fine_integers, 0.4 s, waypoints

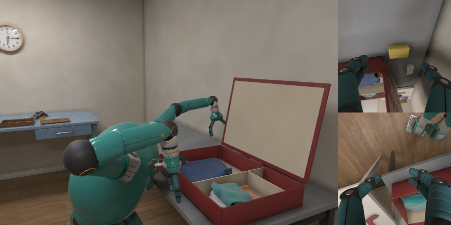R 309 -284 161, 13 5 -99, -30 96 1, 61, tips 0 -40 145, 12 39 147, -12 39 146. L 479 620 151, 25 -36 -90, 92 39 11, 116, tips 0 67 145, 12 -66 147, -12 -65 147. Base. Camera 432 -1102 608, -18 97 -18, 98 18 0
30919,-28392,16058,-4489,29725,467,6125,0,-3979,14527,1152,3853,14656,-1152,3858,14634,47898,61971,15059,15234,22382,-2160,11560,0,6709,14532,1152,-6593,14695,-1152,-6528,14657,0,0,0

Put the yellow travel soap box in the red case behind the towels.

30906,-28402,16054,-4488,29726,469,6164,0,-3940,14531,1151,3846,14661,-1152,3852,14639,52964,58245,8371,14873,24515,-2253,11547,0,6699,14537,1152,-6585,14703,-1152,-6506,14696,5,-22,0
